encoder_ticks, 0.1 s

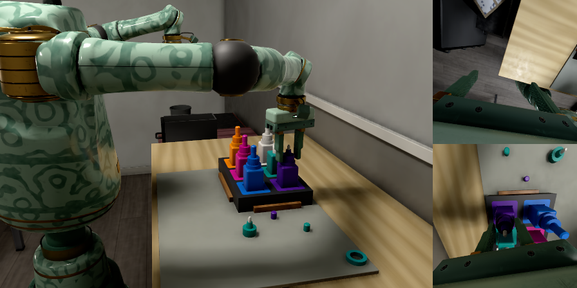R joints 94 17 -98 67 122 -99 163, 568 -106 128, 0 -1 -100, -99 -12 0, 41. L joints 125 87 -106 112 141 -126 70, 367 458 254, 1 0 -100, 0 -100 0, 110. Torso joints 368. Base. Camera 196 -868 449, 22 92 -33, 97 -24 -2
3120,2239,933,2809,3437,927,3908,41,3465,3039,841,3320,3648,615,2840,110,368,0,0,2048

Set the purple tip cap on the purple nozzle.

3123,2244,951,2816,3441,903,3819,41,3465,3039,841,3320,3648,615,2840,110,368,0,0,2048
